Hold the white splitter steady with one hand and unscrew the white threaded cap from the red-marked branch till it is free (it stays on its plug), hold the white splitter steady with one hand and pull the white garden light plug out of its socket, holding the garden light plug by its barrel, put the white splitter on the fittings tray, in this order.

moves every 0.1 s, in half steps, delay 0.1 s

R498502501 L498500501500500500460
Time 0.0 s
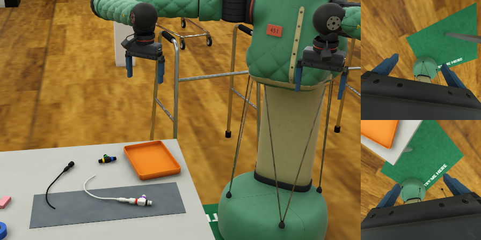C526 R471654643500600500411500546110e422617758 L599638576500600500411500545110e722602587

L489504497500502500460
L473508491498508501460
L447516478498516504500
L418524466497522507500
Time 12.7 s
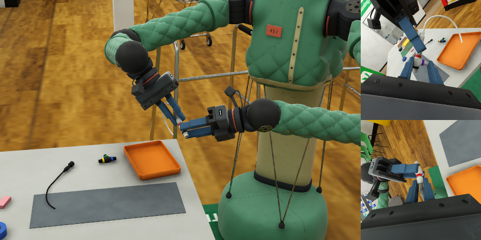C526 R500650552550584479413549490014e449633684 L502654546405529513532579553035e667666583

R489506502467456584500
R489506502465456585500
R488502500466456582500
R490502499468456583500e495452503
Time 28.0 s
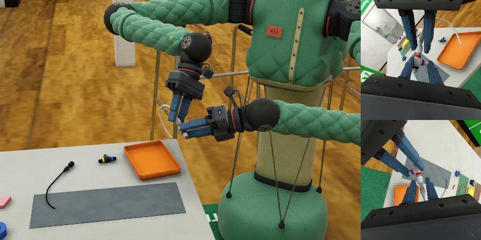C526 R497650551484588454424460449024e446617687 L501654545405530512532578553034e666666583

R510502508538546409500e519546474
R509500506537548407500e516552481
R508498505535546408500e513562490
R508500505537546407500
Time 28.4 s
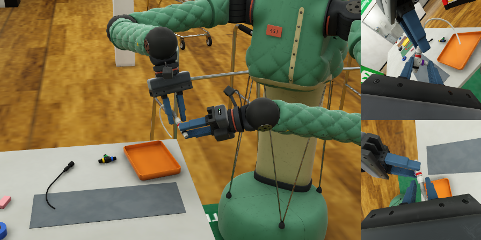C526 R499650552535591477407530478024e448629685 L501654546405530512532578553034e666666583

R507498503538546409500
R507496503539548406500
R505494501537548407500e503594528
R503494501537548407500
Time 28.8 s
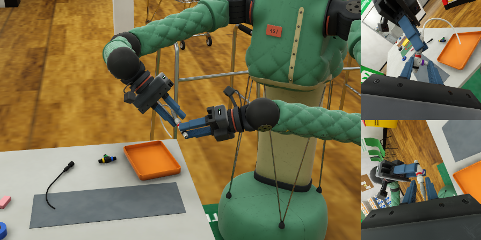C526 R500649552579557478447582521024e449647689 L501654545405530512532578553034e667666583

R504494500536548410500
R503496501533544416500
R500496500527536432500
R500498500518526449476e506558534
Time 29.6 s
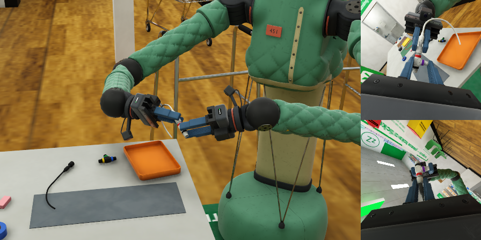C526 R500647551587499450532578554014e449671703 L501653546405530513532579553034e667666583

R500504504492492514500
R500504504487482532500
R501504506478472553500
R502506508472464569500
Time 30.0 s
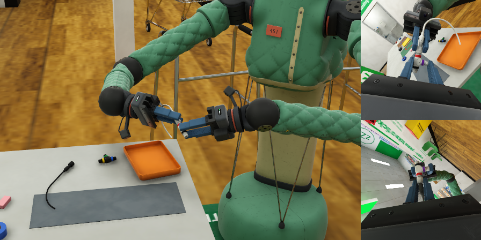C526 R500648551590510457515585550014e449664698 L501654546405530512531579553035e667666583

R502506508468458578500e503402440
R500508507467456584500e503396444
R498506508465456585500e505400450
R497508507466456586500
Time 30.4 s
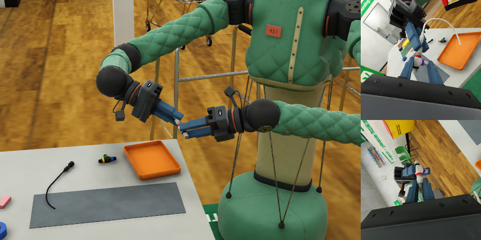C526 R500649552582552476453585524014e449645688 L501654546405529513531578554035e667667584

R494508506467456584500
R492508502468456585500
R489506502467456584500e501424486
R489504502465456585500e498426492
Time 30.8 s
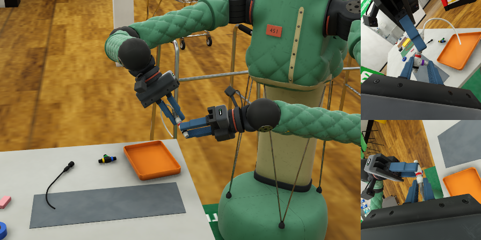C526 R499650552545587479411542486014e448629685 L502654546405529513531579553035e667667583

R489504502467456584500
R491502501467456584500
R490502499467458581500
R490498499466456582500e494460509
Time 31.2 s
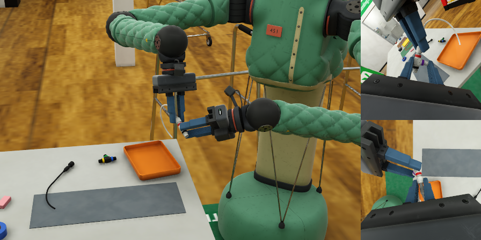C526 R498650552496592462414478454014e446618687 L502654546405530513532579553035e666666583

R492498498466456582500e493460511
R495496499466456582500
R497496499466456582500
R497494499467456584500
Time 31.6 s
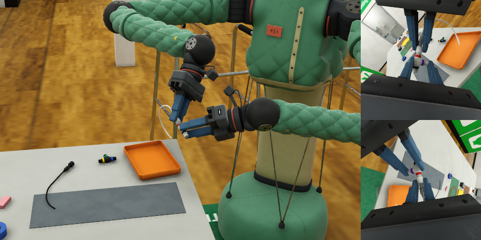C526 R496650551463566435462425446014e443612691 L501654546406530513533578553034e666666583

R499494498469458580500
R502494499470460574500e491500515
R501496502477468558500
R502498503483476545500
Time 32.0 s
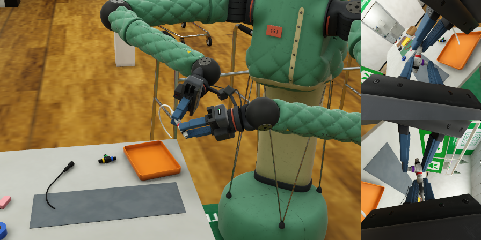C526 R496648550460525412524410464014e440612696 L501654546406530513532578553035e666665583

R504500502491486524500
R502500503498496508500
hold
hold
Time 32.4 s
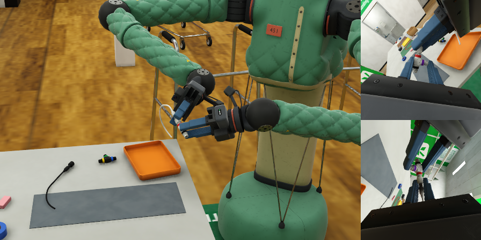C526 R496648550464514408540413471014e439613697 L501654546405530513532578553034e666666583

R499502503502500499510
hold
hold
hold
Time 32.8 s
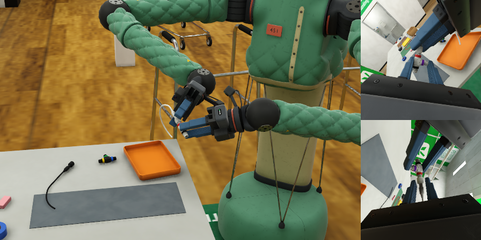C526 R496648550464514408540413471024e439613697 L501654546405530513532578553034e666666583

R499500503501500497500
R498502504507508484500
R497504502514518466500e514488477
R497504502524530443500
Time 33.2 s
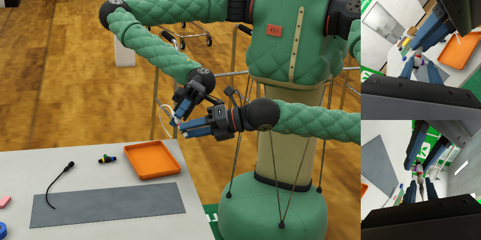C526 R496648550462521410531411466024e440612696 L501654546405530512532578553034e666666583

R499506505531540425500
R501508509534546414500e525494461
R502510508536546410500
R502506508540546408500
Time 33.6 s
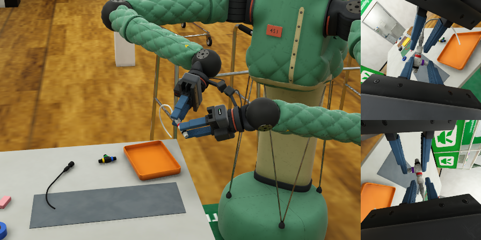C526 R496649551461560431470420448024e444612691 L501654546405530512532578553034e666666583

R505506509539548406500
R506506510537548407500
R508506509538546409500e520540471 Le504502502
R509502506540546408500e521548473
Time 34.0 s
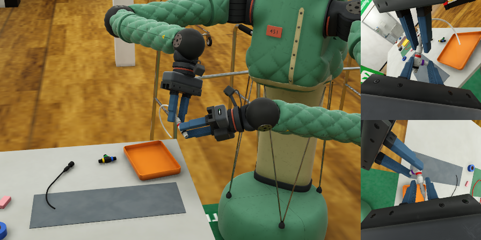C526 R497650552496592461415476453024e447619686 L501654546405530512532578553034e666666583

R509500504539548406500e517556482
R509502506537548407500e513566490
R508498505535548408500e510572497
R507494503535546408500
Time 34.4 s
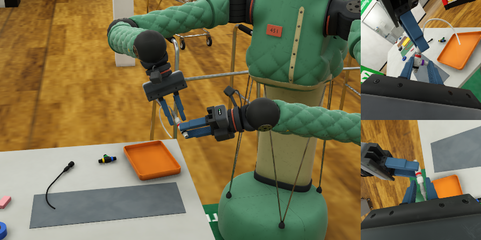C526 R499650552548585479412546489024e448633685 L501654546405530512532578553034e666666583

R507494503537548407500
R508496502537546407500
R505496501539548406500e506604536
R504494500535546411500
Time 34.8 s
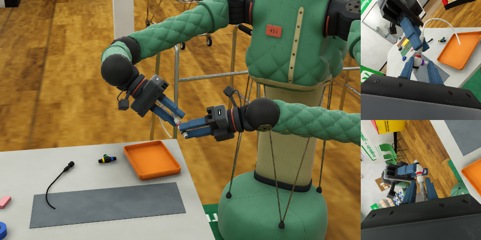C526 R500649552585545474463588531024e449653691 L501654546405530512532578553034e667666583

R500492500533544416500
R500496500527536429500e506584545
R500498500518526449476
R501500502509514473500
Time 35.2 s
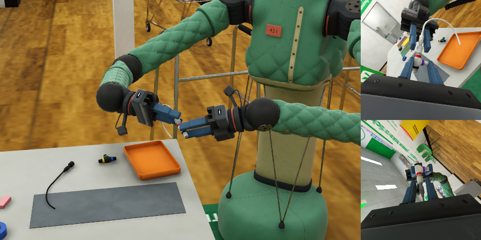C526 R500647551589504454524581553024e449670702 L501654546405530512532578553034e667666583

hold
hold
hold
R499502503
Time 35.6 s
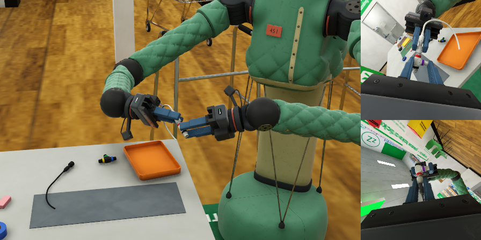C526 R500647551587499450532578554014e449671703 L501654546405530513532579553034e666666583

R499502503499498503500
R500502504493492516500
R502502503487484532500
R503504505477474551500
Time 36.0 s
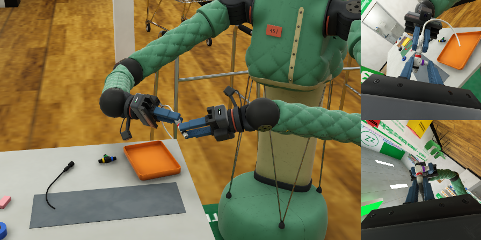C526 R500648551588504453524582553014e449668700 L501654546405530513532579553035e667666583

R502506508471464567500
R502506508468458578500e501400441
R500508507467456584500e502392442
R497508507465456585500
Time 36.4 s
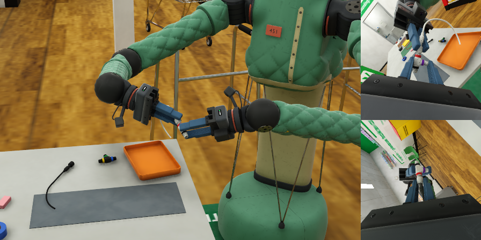C526 R500649552587541472469589533014e449649690 L501654546405529513531579554035e667667584

R496508505465456585500
R494508506468456585500
R492508502468456585500e505416474
R492506502467458584500e501426486
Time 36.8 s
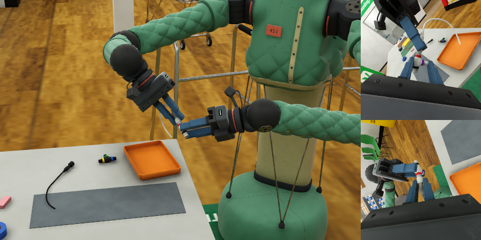C526 R499650552556580480417556495014e449632685 L502654546405529513531579553035e667667584

R489504502467458584500e499434494
R489504502465456585500e498440497
R490502499466456582500e495442503
R490502499465456585500e494450506
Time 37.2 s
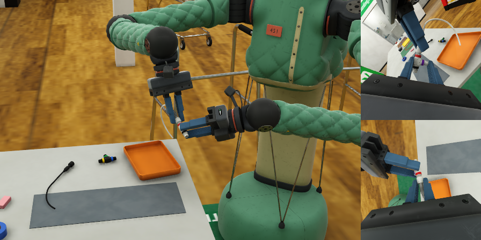C526 R498650552509594467409495460014e447619686 L502654546405530513532579553035e666666583

R490500499467456584500e495460508
R492494498467456584500 Le504496500
R495498499467458581500
R496492498466456582500
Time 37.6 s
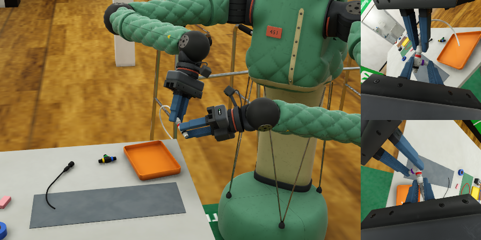C526 R496650551469575442447435445014e444611690 L501654545406530513532578553034e666665583

R497498499467456581500
R499494498469458580500
R502494499470460574500
R503496501475468560500
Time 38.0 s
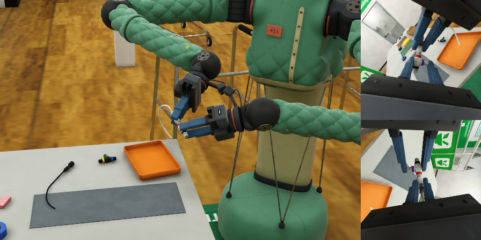C526 R496648550457535417510410457014e441611695 L501654546405530512532578553034e666666583

R501498502480476545500
R502498503489486523500
R499498505
R500498507
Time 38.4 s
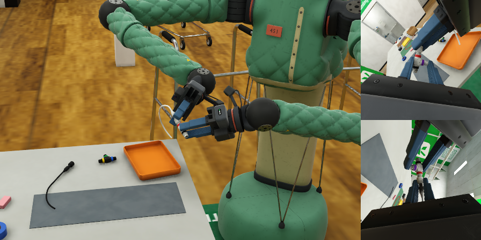C526 R496648550464514408540413471014e439613698 L501654546405530513532578553034e666666583

R500498507
R499500505
hold
hold
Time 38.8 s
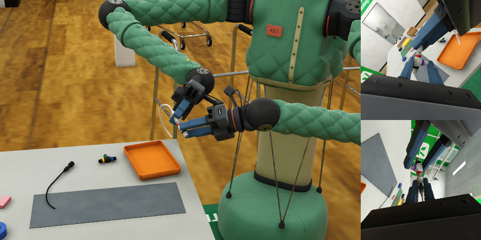C526 R496647551464514408540413471014e439613698 L501654546405530513532579553034e666666583

hold
hold
R499498505
R497498507
R497498507e502488496
